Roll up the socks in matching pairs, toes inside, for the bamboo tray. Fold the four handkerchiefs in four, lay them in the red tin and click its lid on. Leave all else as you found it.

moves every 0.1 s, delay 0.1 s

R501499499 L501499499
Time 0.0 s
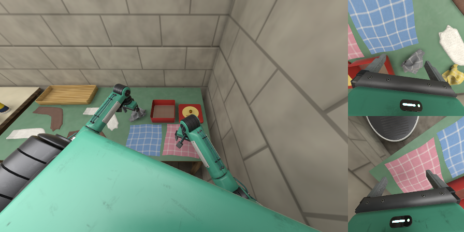C553 R517666323500600499407500537110e565645251 L424664379500600501407500537110e387627295 E522554

E509498
E533494
L500498498 E566488
E600481
E625476
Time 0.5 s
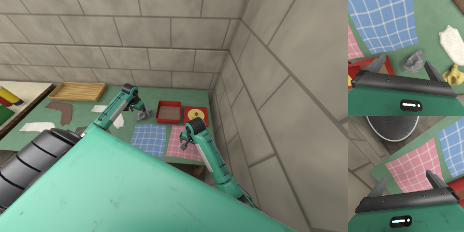C552 R527666321499600499412500547110e567645244 L440664386500600501412500547110e395627306 E528552

E637474
E635474
E618477
E588483
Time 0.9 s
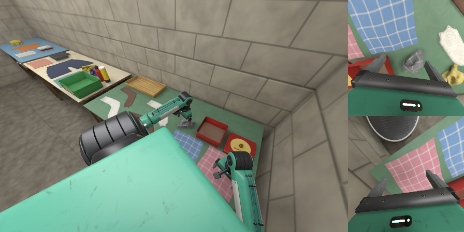C546 R568668292499600499448500586110e563647206 L528666393500600500449500586110e448629348 E560546

hold
hold
hold
hold
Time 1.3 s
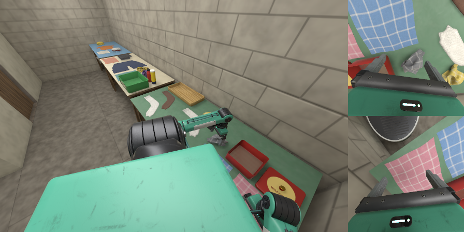C543 R583669269499600500476500597110e553648188 L575667377500600500476500597110e485630358 E577543

hold
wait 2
E497500
E481503
E455507
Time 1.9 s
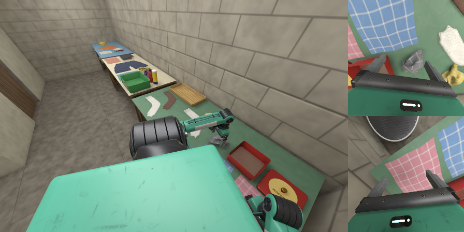C543 R584669269499600500476500597110e553648188 L575667377500600500477500597110e485630358 E577543

E421512
E390516
E365520
E349522
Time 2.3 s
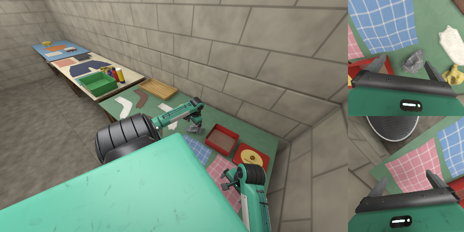C546 R566668295499600499446500584110e564647208 L523666394500600500446500584110e444629346 E558546

E344523
E348522
E363520
E387517
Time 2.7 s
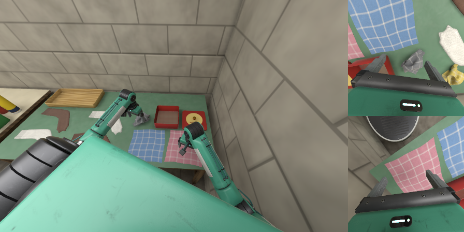C551 R514666323500600499406500534110e564646253 L420665376500600501406500534110e386628290 E520551

E419512
hold
hold
hold
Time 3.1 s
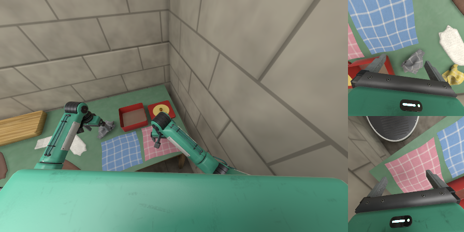C554 R483665324500600499400500501110e554645274 L376664342500600500400500501110e373627250 E501554

hold
hold
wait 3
B500503501
B499509503
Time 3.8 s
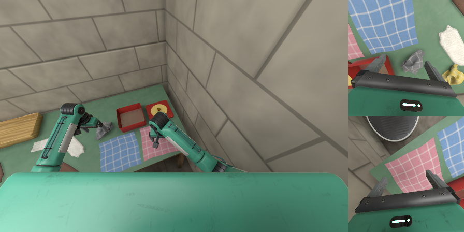C554 R482665323500600499400500499110e553645275 L375664340500600500400500500110e373627248 E500554

B498515504
R498499498 L498500499 B497520505
B496525507
B496531509
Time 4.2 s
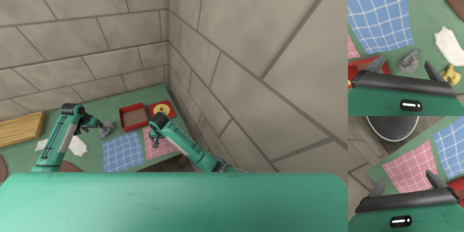C554 R482665323500600499400500499110e553645274 L374664340500600500400500500110e372627248 E500554

B495536511
B494540512
B494545513
B493550514
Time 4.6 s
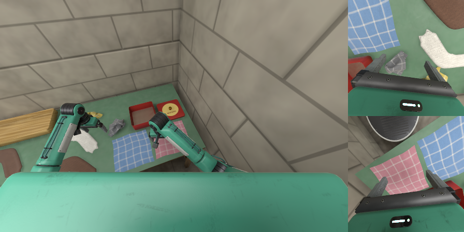C554 R482665323500600499400500499110e553645274 L374664340500600500400500500110e372627248 E500554

B493553515
B492557516
B491561517
B490564519
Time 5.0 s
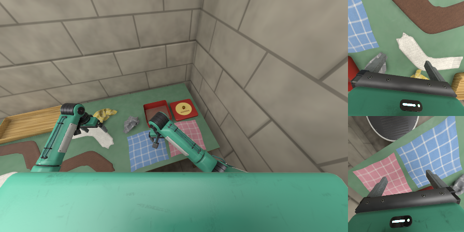C554 R482665323500600499400500499110e553645274 L374664340500600500400500500110e372627248 E500554

B490566519
B491567520
B490569520
B490571521
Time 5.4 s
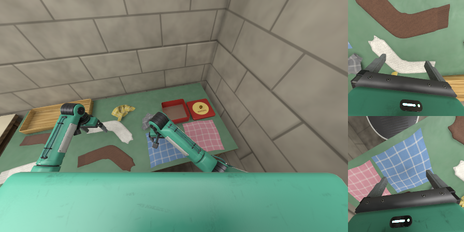C554 R482665323500600499400500499110e553645275 L375664340500600500400500500110e373627248 E500554

B489572520
B490570520
B489571521
B490571521
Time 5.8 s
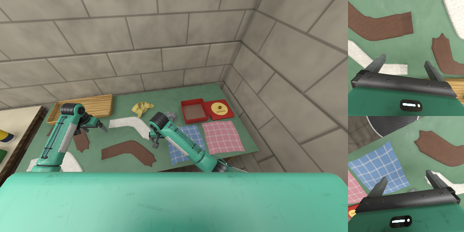C554 R482665323500600499400500499110e554645274 L375664340500600500400500500110e373627248 E500554

B490570520
B490569520
B490566519
B491563518
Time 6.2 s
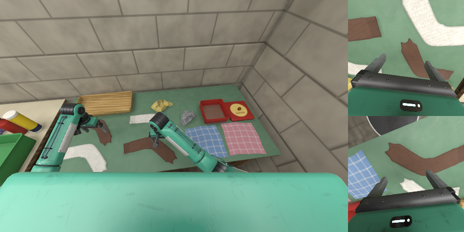C554 R482665323500600499400500499110e549645274 L375664340500600500400500500110e369627246 E500554

B491561518
B491558517
B492555516
B493550514
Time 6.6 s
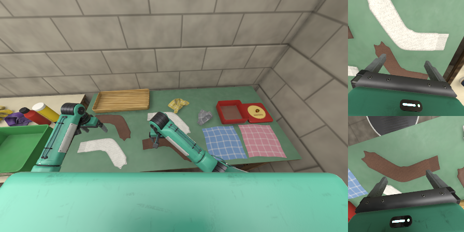C554 R482665323500600499400500499110e553645274 L375664340500600500400500500110e373627248 E500554

B494547514
B494542512
B495537511
B496532509
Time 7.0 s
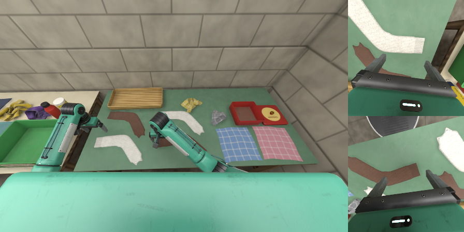C554 R482665323500600499400500499110e554645274 L375664340500600500400500500110e373627248 E500554

B496528508
B497522506
B498516505
B499511503
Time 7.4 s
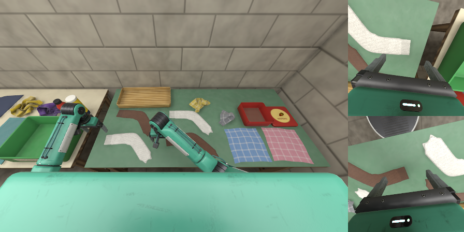C554 R483665323500600499400500499110e554645274 L375664340500600500400500500110e373627248 E500554

hold
hold
hold
hold
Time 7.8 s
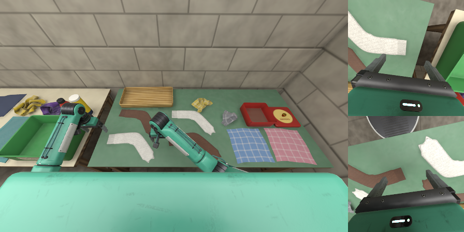C554 R483665323500600499400500499110e554645274 L375664340500600500400500500110e373627248 E500554

hold
hold
hold
hold
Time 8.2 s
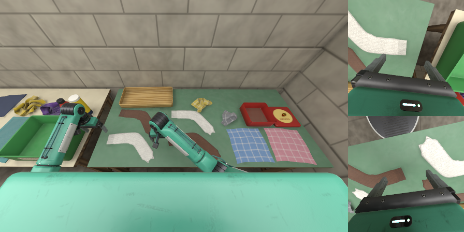C554 R482665323500600499400500499110e553645275 L375664340500600500400500500110e373627248 E500554

hold
R506498501500501500496e505499505 L508498502500500500496
R511497503500503500493e511498508 L515497506500500500493
R515497506500505500500e514497510 L522496509
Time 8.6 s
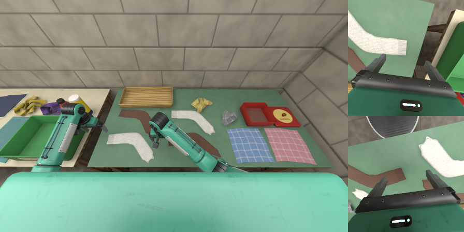C554 R483665323500600499400500500106e554645275 L376664340500600500400500500107e373627249 E500554

R517496508500505500496e516496510 L525496511500500500496e505500515
R520495509500506500500e518496510 L529495512e502497517
R522495508500506500497e519496509 L530495513500500500497e499494520
R524495509500507500500e521496509 L534495515e505498523
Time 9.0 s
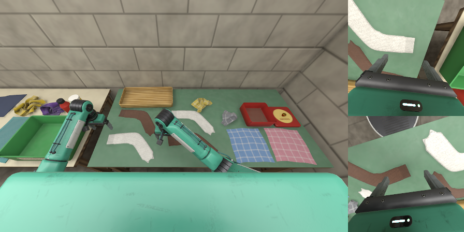C554 R489664327500600499400500507099e561643279 L385663345500600500400500499099e375628254 E500554

R525494511501508500496e521495509 L537494517500500500496e508499525
R527494512500508500500e522495508 L541494518e507497528
R530494512500509500497e522495507 L542494518501500500497e508495530
R530493513500509500500e522495506 L543494519e517500530
